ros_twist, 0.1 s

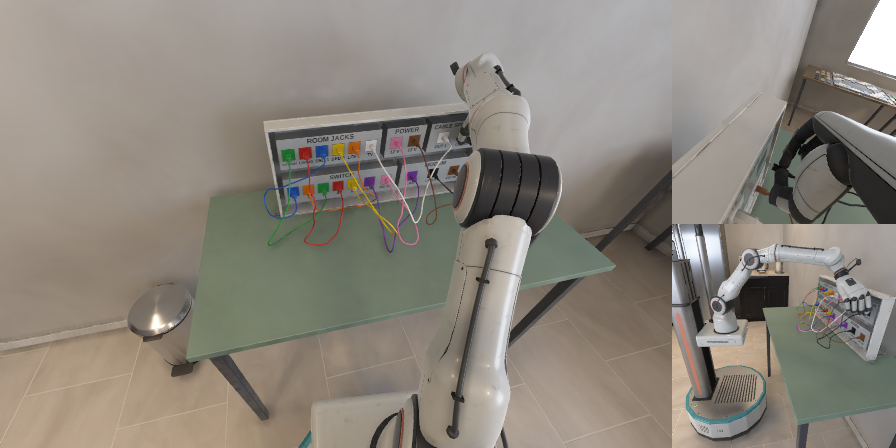R 788 -357 223, 34 4 -94, 12 -99 0, 0, tips 28 52 155, 28 76 157, 10 64 88, -14 62 79, -31 60 71. Base. Camera 24 147 660, 71 -7 -70, -10 -100 0

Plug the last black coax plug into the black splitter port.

twist: {linear: {x: 0.000, y: 0.000, z: 0.000}, angular: {x: 0.00, y: 0.00, z: 0.00}}
gripper: {position: 0.000}
thumb: {thumb_x: 0.001, thumb_y: -0.019, thumb_z: 0.010}
index: {index_x: -0.005, index_y: 0.011, index_z: 0.011}
middle: {middle_x: 0.000, middle_y: 0.000, middle_z: 0.000}
ring: {ring_x: 0.000, ring_y: 0.000, ring_z: 0.000}
little: {little_x: 0.000, little_y: 0.000, little_z: 0.000}
cmd_vel: {linear: {x: 0.000, y: 0.000}, angular: {z: 0.00}}
